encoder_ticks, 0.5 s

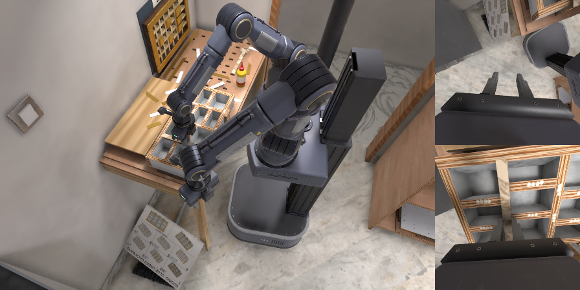R joints -50 63 -11 83 -6 48 59, 415 137 925, 0 0 -100, -19 -98 0, 17. L joints 77 -3 39 116 -17 55 -65, 279 426 1051, 0 -1 -100, -58 -81 1, 40. Torso joints 583. Base. Camera 151 770 1879, 12 -55 -83, -98 -19 -2
1482,2769,1918,2990,1981,2596,2717,17,2929,2016,2497,3373,1856,2670,1307,40,583,0,0,2048

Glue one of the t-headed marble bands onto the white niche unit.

1483,2777,1918,2994,1981,2584,2719,11,2929,2016,2497,3373,1856,2670,1308,40,583,0,0,2048
